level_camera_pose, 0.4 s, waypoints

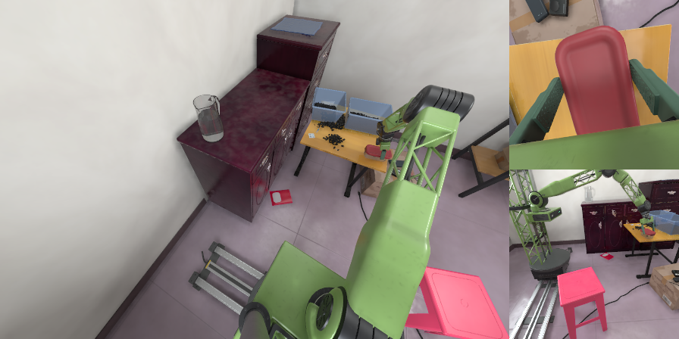R 867 870 768, 41 91 1, -31 14 -94, 92. Base. Camera 1449, 0 81 58, 100 0 0
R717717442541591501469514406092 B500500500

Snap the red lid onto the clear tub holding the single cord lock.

R717721441539592500469513406087
